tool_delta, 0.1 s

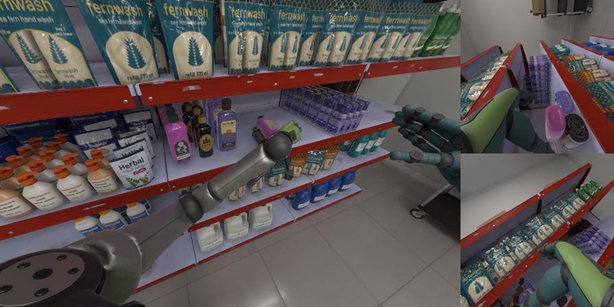R 318 143 250, -81 -8 58, 57 -35 74, 96, tips 15 -12 123, 21 106 124, 4 106 125, -13 107 122, -28 104 102. L 204 334 541, -14 50 85, -93 22 -29, 96, tips 15 12 123, 21 -106 124, 4 -106 125, -13 -107 122, -28 -104 102. Camera 465, 0 61 79, 100 0 0

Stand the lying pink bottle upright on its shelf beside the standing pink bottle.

R500500500 L501481520495526515500t500500500m500500500
